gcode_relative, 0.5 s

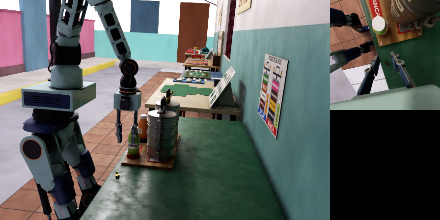R 328 -126 133, -1 2 -100, 100 2 -1, 40. Base. Camera 607 -1243 548, -11 96 -25, 99 13 5

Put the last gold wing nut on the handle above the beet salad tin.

G91 G1 X-6.8 Y-57.8 Z-53.7 A-0.1 B-0.4 C18.7 S39.7
